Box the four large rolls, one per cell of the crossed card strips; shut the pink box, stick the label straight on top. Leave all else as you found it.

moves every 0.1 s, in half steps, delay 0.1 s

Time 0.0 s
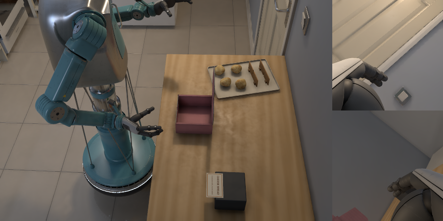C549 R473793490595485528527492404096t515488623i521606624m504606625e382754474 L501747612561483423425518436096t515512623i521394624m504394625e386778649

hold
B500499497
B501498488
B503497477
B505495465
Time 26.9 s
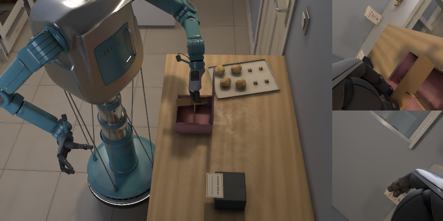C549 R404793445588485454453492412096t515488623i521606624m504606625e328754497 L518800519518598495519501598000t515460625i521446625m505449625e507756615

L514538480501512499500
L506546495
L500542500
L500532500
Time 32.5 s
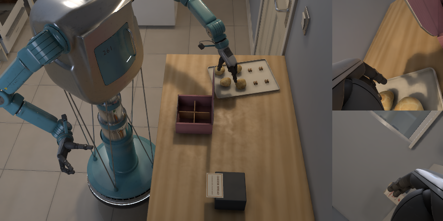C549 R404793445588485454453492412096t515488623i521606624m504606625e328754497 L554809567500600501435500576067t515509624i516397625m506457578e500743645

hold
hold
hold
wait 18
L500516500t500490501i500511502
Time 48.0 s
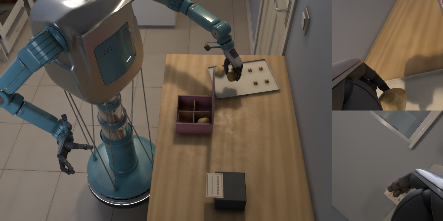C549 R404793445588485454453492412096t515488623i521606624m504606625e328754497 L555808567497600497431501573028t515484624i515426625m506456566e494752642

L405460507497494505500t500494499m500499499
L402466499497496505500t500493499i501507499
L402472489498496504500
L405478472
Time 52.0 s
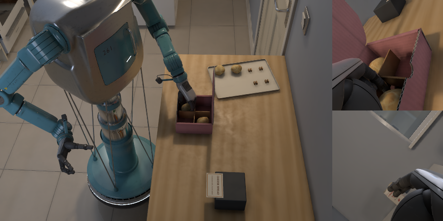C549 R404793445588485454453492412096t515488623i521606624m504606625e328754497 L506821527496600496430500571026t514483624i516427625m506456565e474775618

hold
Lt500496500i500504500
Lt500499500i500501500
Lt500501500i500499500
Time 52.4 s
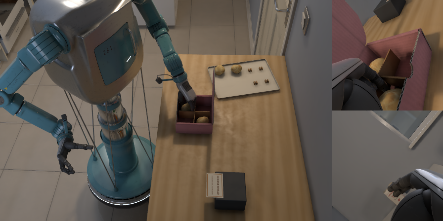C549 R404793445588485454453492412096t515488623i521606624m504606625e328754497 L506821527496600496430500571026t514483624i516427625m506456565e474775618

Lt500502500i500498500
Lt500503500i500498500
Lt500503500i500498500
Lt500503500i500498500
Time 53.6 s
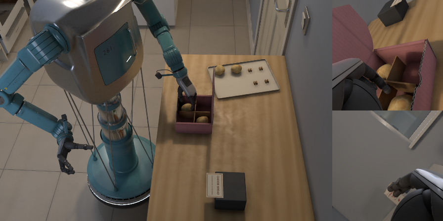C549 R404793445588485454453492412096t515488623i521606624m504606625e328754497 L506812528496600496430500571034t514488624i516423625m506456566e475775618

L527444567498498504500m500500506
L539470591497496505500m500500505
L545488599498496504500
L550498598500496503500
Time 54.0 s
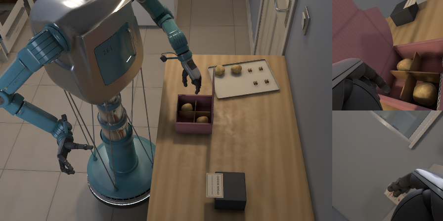C549 R404793445588485454453492412096t515488623i521606624m504606625e328754497 L513802545494600495428499570032t515486624i516421625m506456573e480766635

L554504597
L558508595501502499500
L563510591503504497500
L566514586503504497500
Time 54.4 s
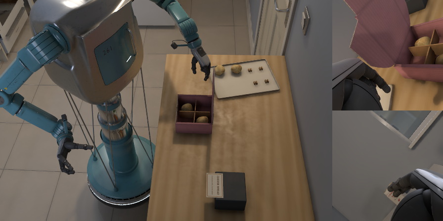C549 R404793445588485454453492412096t515488623i521606624m504606625e328754497 L524803563494600495429499570032t515486624i516421625m506456574e481755648

L570516582504504496500
L573516579503506495500
L575516572505508493500
L567518561505508493500
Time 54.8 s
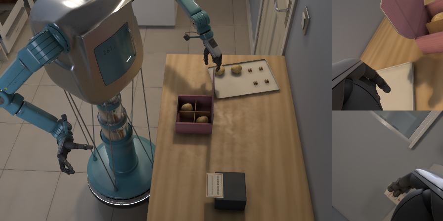C549 R404793445588485454453492412096t515488623i521606624m504606625e328754497 L541806582497600498432500573032t515486624i516421625m506456574e487737658

L550518541505506493500
L530514524
L512508511501502499500
hold
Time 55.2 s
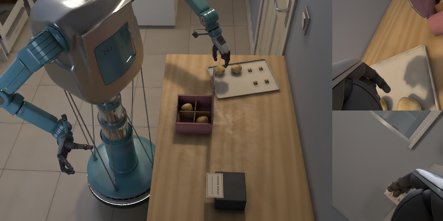C549 R404793445588485454453492412096t515488623i521606624m504606625e328754497 L548809588500600500434500575032t515486624i516421625m506456574e490734658

L500500500
hold
L500502500t500501500i499498500
L499514499t500507500i499492500
L497530500i500492500
L497542500t500506500i500494500
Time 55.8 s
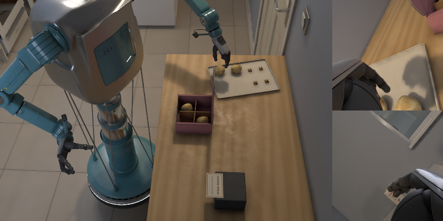C549 R404793445588485454453492412096t515488623i521606624m504606625e328754497 L548811588500600500435500576038t515489624i515417626m506456574e490736657

L499546499500502500500
L499542499
L500534500
L500520500
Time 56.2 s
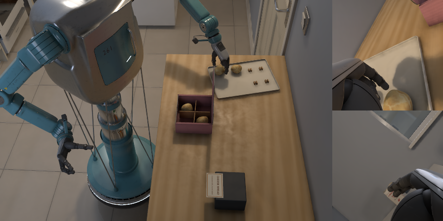C549 R404793445588485454453492412096t515488623i521606624m504606625e328754497 L548819588500600500435500576044t515493624i515413626m506456574e489741655

L500508500
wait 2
Lt500498500i500501500
Lt500494500i500504500
hold
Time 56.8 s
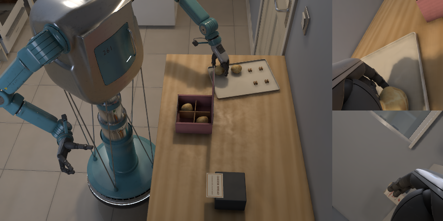C549 R404793445588485454453492412096t515488623i521606624m504606625e328754497 L548822588500600500435500576041t515492624i515414626m506456574e489742654

Li500504500
Lt500496500i500504500
Li500505500
Lt500497500i500505500
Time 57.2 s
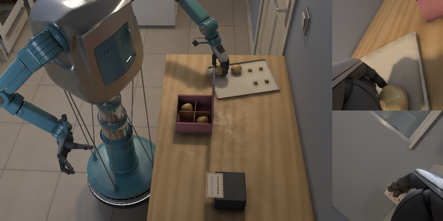C549 R404793445588485454453492412096t515488623i521606624m504606625e328754497 L548822588500600500435500576035t515487624i515419626m506456574e489742654

Lt500497500i500505500
Lt500496500i500505500
Lt501500500i500502500
Lt501496499i501505499m500500499
Lt501494499i501506499m500500497
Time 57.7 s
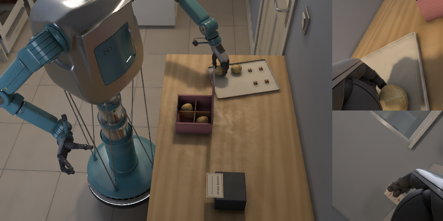C549 R404793445588485454453492412096t515488623i521606624m504606625e328754497 L548822588500600500435500576031t515485625i515423626m506456574e489742654

Lt500492499i500507499
Lm500500497
L500498500m500500497
L497480497m500500497
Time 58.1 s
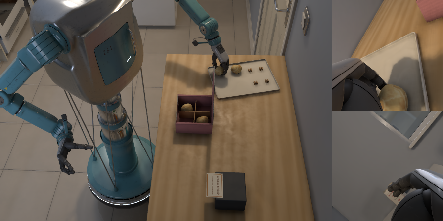C549 R404793445588485454453492412096t515488623i521606624m504606625e328754497 L548822588500600500435500576029t515484624i515425625m506456571e489742654

L491458492499498501500m500500497
L470446473496496501500
L448448450497496503500t500493500i501506500m500500497
L434450435496496504500
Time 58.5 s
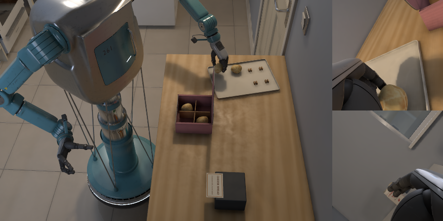C549 R404793445588485454453492412096t515488623i521606624m504606625e328754497 L545815586499600499434500575028t515484624i515425625m506456567e488739657

L430452431496496504500
L432456427494496502500
L434460422494496502500
L438468416496496504500
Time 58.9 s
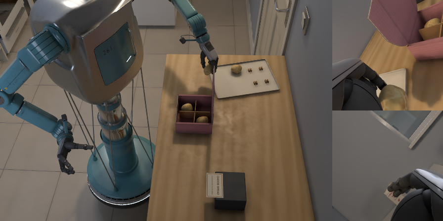C549 R404793445588485454453492412096t515488623i521606624m504606625e328754497 L531805571497600496432501573027t515483625i515426626m506456565e483746655

L444476410494496505500
L450486405494496505500
L453492402493498504500t501492499i501508499m500499499
L456496400494498502500
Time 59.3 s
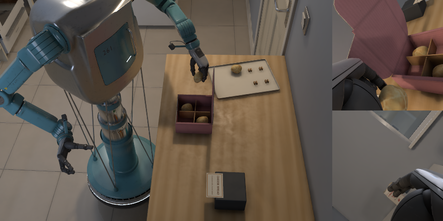C549 R404793445588485454453492412096t515488623i521606624m504606625e328754497 L519800553495600492429502571026t515483625i515426626m506456565e481760643

L458500398494498502500
L464502396
L466502396499502501500
L471504398
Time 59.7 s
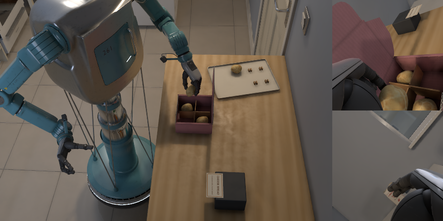C549 R404793445588485454453492412096t515488623i521606624m504606625e328754497 L510799531493599488428503570026t515482625i515427626m506455564e479772622

L473508404497504500500
L480516427
L487524455496500501500
L496522480
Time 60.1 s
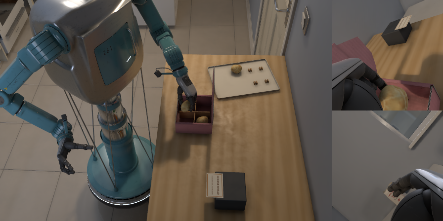C549 R404793445588485454453492412096t515488623i521606624m504606625e328754497 L504801511493599488430504571026t515482624i515427626m506455564e478776604

hold
L500502500
hold
hold
L500520500
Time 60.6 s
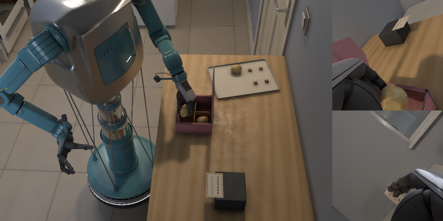C549 R404793445588485454453492412096t515488623i521606624m504606625e328754497 L504804509492599486430504571026t515482624i515427626m506455564e477777602

L500540500
L500554503
L500554503
L500546500
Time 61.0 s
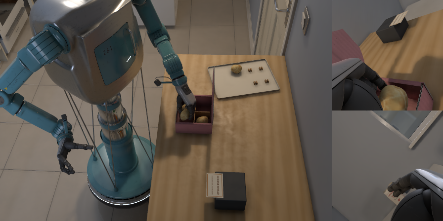C549 R404793445588485454453492412096t515488623i521606624m504606625e328754497 L504811509492599486430504571026t515482624i515427626m506455564e475777603

L500536500
L500528500
L500522500
L500514500
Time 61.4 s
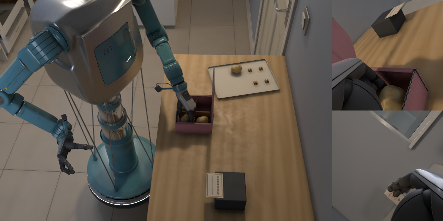C549 R404793445588485454453492412096t515488623i521606624m504606625e328754497 L504820509492599486430504571026t515482624i515427626m506455564e473778604

hold
hold
hold
Lt500496499i500503499
Lt500501500i500501500
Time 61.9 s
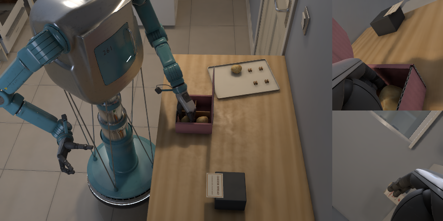C549 R404793445588485454453492412096t515488623i521606624m504606625e328754497 L504821509492599486430504571026t515482624i515427626m506455564e473778604

Li500499500
Lt500502500i500498500
Lt500502500i500498500
Lt500503500i500497500
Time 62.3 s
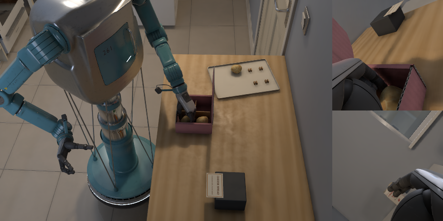C549 R404793445588485454453492412096t515488623i521606624m504606625e328754497 L504821509492599486430504571029t515484624i515425626m506455564e473778604

Lt500504500i500496500
hold
Lt500501500
hold
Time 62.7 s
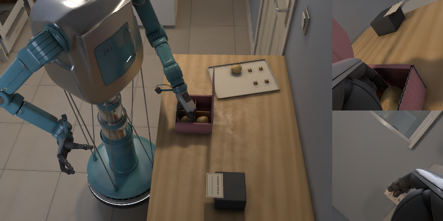C549 R404793445588485454453492412096t515488623i521606624m504606625e328754497 L504821509492599486430504571034t514487624i515422626m506455564e473778604

L500486500t500501500
L500460500t501501500
L503442513
L509442535501500499500e524490530
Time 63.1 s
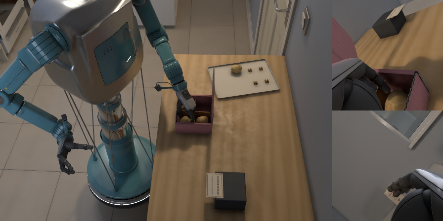C549 R404793445588485454453492412096t515488623i521606624m504606625e328754497 L504816509492599486430505571034t515488624i515421626m506455564e473778604

L515450562501502499500t500499500i500499500m500501504e525486555
L522460585t500498500m500500506e522478579
L524468599503502500500m500500506
L527472602503504500500m500500506
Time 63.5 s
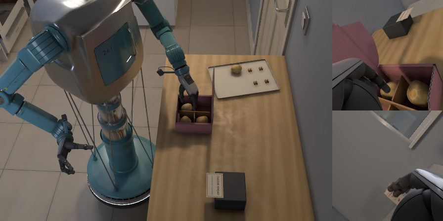C549 R404793445588485454453492412096t515488623i521606624m504606625e328754497 L508806523493599487430505571033t515487624i515421626m506456569e478775615

L529474602
L534474601501502499500m500501503
L538478600501502499500
L545482596501502499500
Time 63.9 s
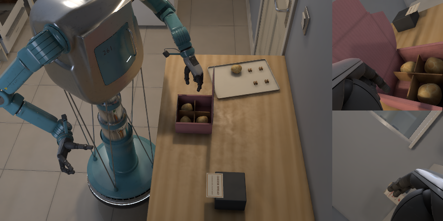C549 R404793445588485454453492412096t515488623i521606624m504606625e328754497 L514800545493599488432504573033t515486624i515421626m506456574e481765636

L554486591501502499500
L563492586504502499500
L573498579504502499500
L582504571503502497500
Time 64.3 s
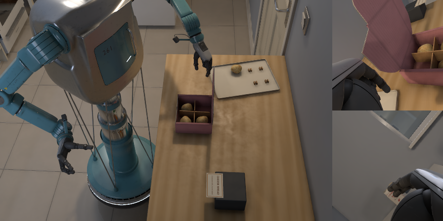C549 R404793445588485454453492412096t515488623i521606624m504606625e328754497 L526798564494599490433504574032t515486624i515421626m506457574e485746653

L588512563504502496500
L590518559506500498500
L592522555506500498500
L592526552506500498500
